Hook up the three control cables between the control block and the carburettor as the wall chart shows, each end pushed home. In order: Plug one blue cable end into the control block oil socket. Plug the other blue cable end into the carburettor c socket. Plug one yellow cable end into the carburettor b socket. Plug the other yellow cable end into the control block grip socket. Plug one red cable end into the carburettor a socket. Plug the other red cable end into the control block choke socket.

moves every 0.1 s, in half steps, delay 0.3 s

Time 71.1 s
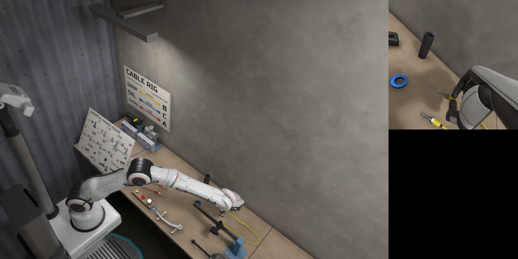C542 R570846469497600493555507583000t525554654i526579656m510564590r485560580l468559573e462741445

R456384528509518506500
R453386526507520507500
R449386524506522506500
R446386523505526504500
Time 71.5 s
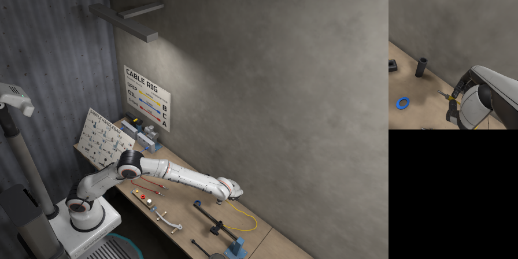C542 R564823474494600501564503577000t524554654i526579657m510564589r486561580l469560572e451729446

R441384524502528503500
R437388524502528503500
R431396526501530502500
R421402530501534502500
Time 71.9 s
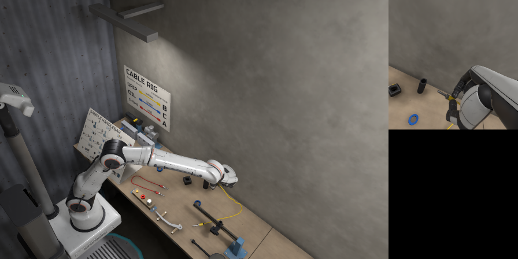C542 R553799480492599508576501565000t524554654i526579657m510564589r486561579l469560572e435717448

R412414533499534503500
R408430538498534501500
R405450545498532501500
R405466548499530503500
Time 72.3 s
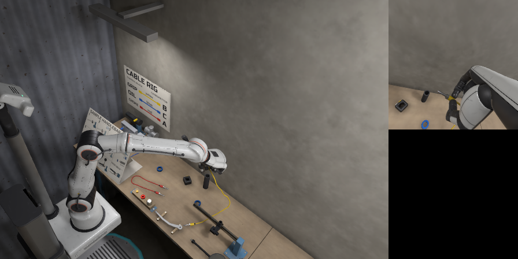C542 R539777486494599511589501545000t524554654i526579657m510564589r486561579l469560572e413709449

R405480552499528503500
R409496554499524503500
R413516561499522503500
R419536567499522503500
